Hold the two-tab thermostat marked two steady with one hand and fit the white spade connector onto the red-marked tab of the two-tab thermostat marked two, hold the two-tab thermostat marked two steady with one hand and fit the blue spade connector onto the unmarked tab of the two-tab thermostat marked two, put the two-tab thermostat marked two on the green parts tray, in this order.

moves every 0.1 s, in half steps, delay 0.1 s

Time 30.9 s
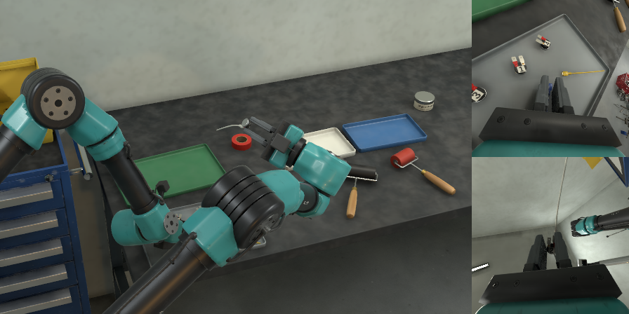C537 R513731588415469542450572451017 L477817595557558558580476445004

hold
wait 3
L500492500
L500480500
L500462500500502500500
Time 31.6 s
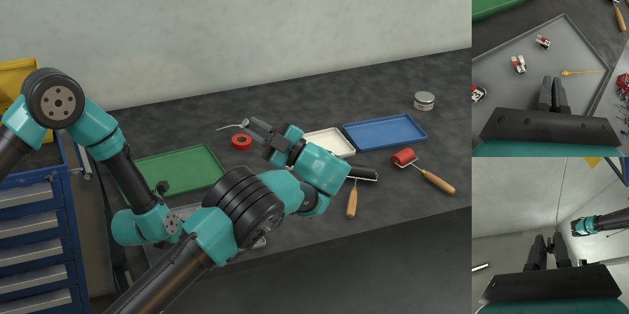C537 R513731588415469542450572451017 L477815595557558558580476445004

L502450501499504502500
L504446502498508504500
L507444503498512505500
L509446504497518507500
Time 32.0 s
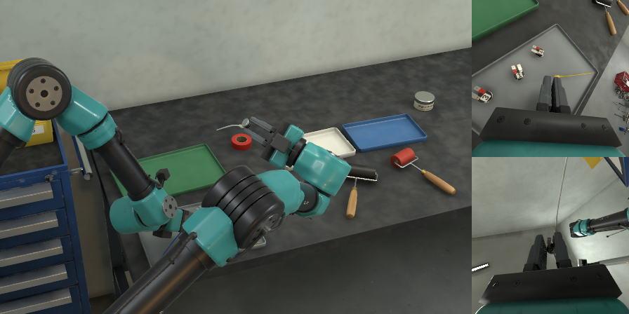C537 R513731588415469542450572451017 L478806595558560555578477442004

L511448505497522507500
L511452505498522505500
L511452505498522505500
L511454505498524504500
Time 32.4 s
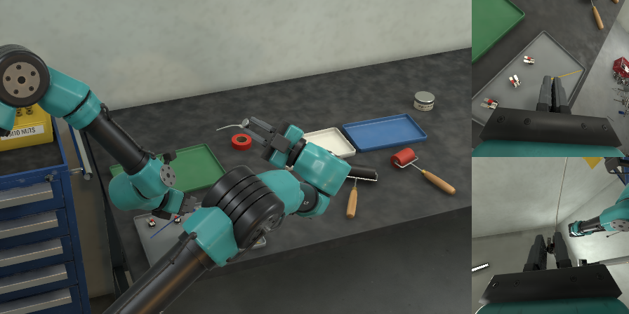C537 R513731588415469542450572451017 L480795596563564545569479431004

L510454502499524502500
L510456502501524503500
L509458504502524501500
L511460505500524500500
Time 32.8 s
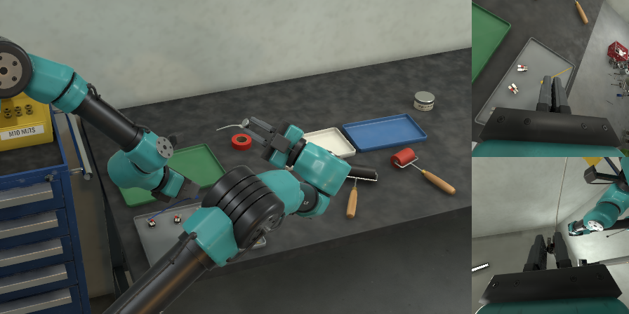C537 R513731589415469542450572451017 L483784597569565531555481418004

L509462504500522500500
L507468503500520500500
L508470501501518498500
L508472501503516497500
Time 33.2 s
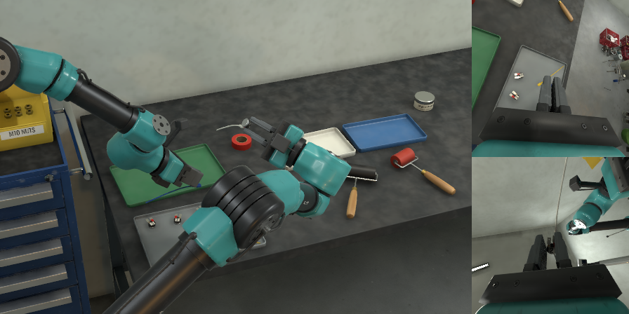C537 R513731589415469542450572451017 L485777597574565520541481411004

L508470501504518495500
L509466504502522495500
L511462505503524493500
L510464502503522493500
